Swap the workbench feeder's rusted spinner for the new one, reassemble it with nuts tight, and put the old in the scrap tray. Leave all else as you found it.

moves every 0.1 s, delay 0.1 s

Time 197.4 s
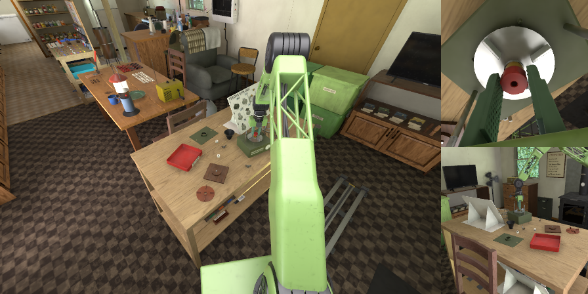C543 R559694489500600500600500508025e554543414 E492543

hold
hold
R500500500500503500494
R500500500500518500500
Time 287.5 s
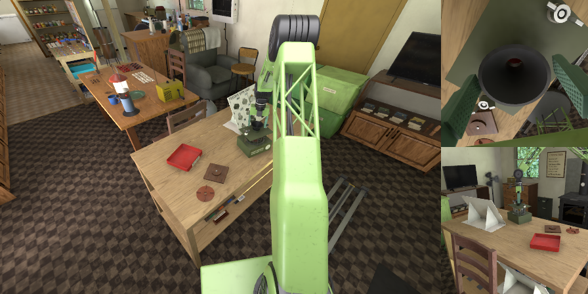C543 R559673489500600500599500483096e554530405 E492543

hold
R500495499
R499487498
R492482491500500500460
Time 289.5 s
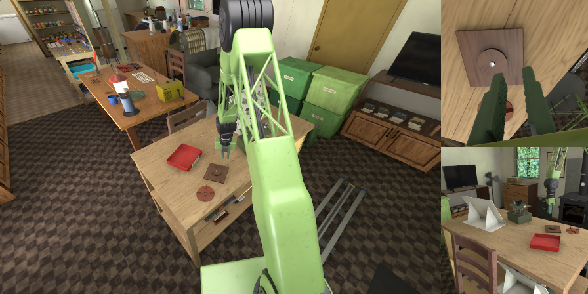C543 R503694428500600501600500493021e512520393 E492543

R468524465
R467524465499499501500
R467524465499498501500
R469523466
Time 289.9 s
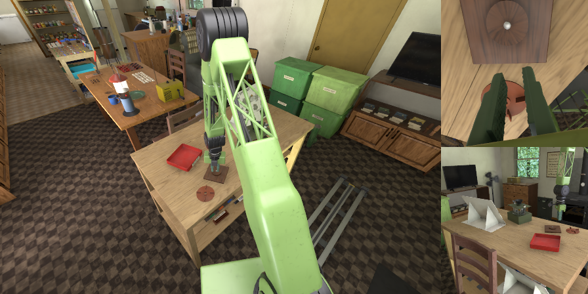C543 R489704412500600500600500495021e496527394 E492543

R470522468500499500500
R477520476
R487518486500499500500
R495513496
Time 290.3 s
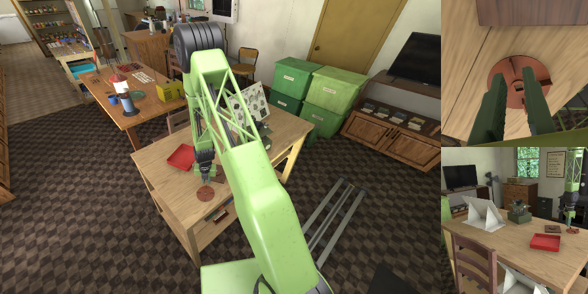C543 R479714402500600500600500496021e482535395 E492543

hold
hold
hold
R500500500
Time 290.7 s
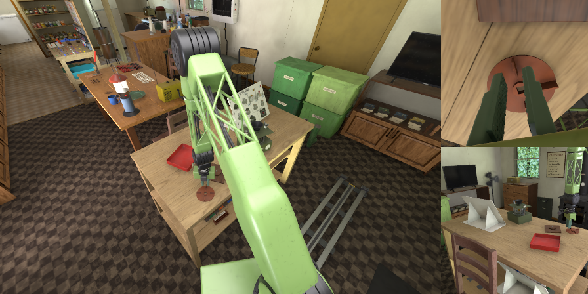C543 R479715402500600500600500497021e482536395 E492543

hold
hold
hold
R501508500
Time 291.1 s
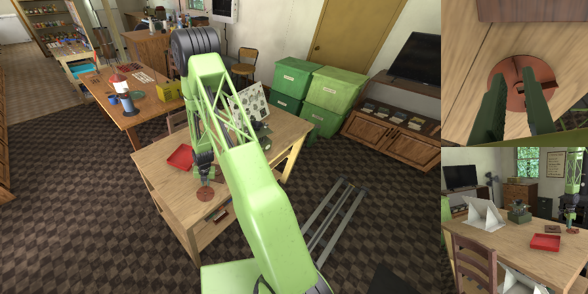C543 R479715402500600500600500497021e482536395 E492543

R501515500
R500518500
R500515500
R500509500
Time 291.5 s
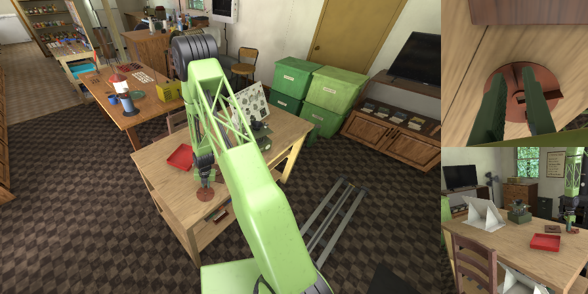C543 R479722402500600500600500497021e480543399 E492543

hold
hold
R500500500500500500480
hold
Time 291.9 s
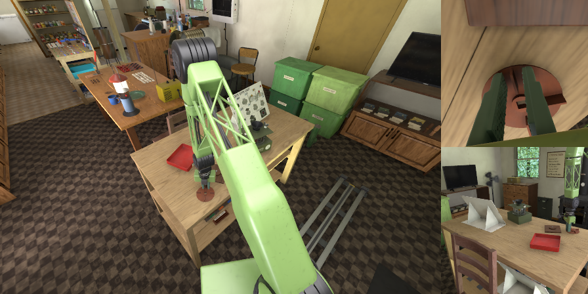C543 R479723402500600500600500497020e480544400 E492543

hold
hold
hold
hold
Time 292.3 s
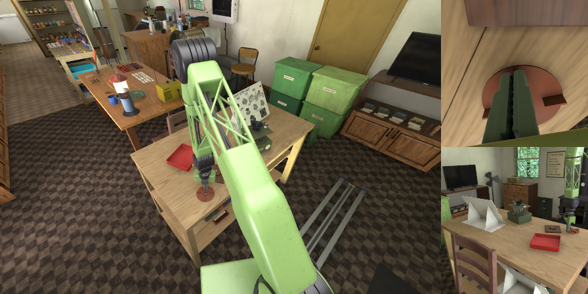C543 R479723402500600500600500497002e480544400 E492543

R500499500
R500492500
R500485500
R500482499
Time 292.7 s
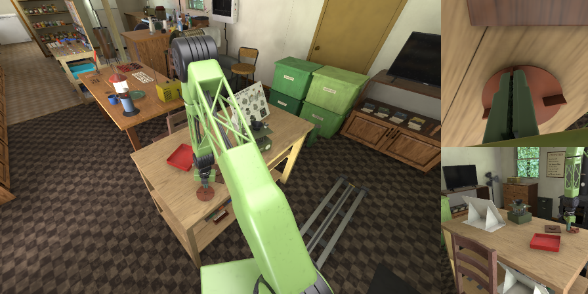C543 R479719402500600500600500497002e481541398 E492543

R500484500
R500491500
hold
hold
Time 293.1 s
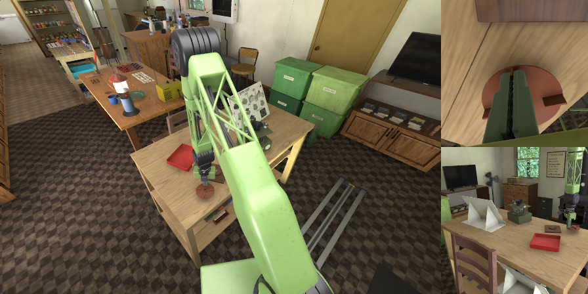C543 R479715401500600500600500497002e482536395 E492543

R495498508500499500500
R490496517500497500500
R483494528500495500500
R477492537500493500500
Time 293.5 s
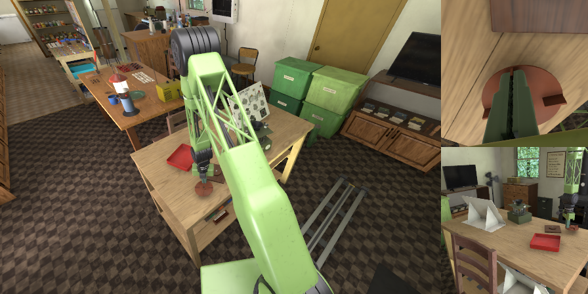C543 R474714409500600500600500501002e481536395 E492543

R473491542500491500500
R472492545500490500500
R472494546500489500500
R472496546500488501500
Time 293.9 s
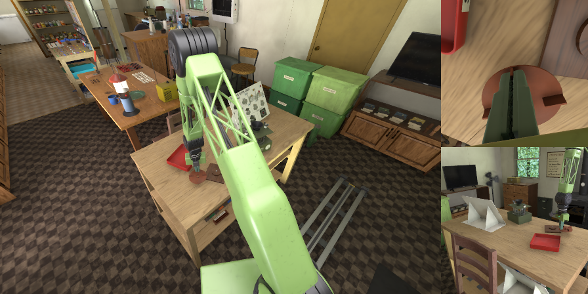C543 R462710428500600499599500516002e479538395 E492543

R472498546501487501500
R472500546501488500500
R472501546501488500500
R472500545500489500500
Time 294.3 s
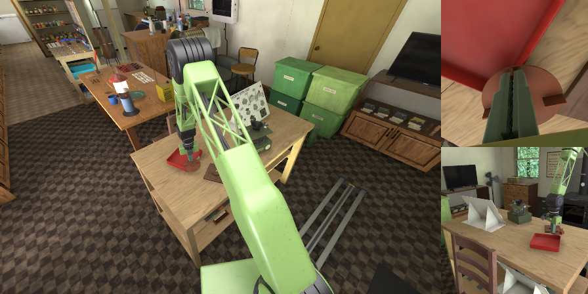C543 R450710449500600500594500535002e476545399 E492543

R473500543500491501500
R474500540501492501500
R481500530501494500500
R488500519501497500500
